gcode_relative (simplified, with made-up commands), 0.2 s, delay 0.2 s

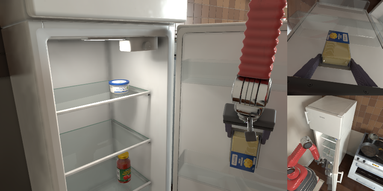R 399 -352 703, 25 -62 -74, 93 37 0, 92. Camera 119 317 1033, 75 -61 -27, -63 -77 -2

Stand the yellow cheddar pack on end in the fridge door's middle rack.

G91 G1 X0.3 Y-1.5 Z-23.2 A-0.5 B-0.1 C-0.1 S80.5
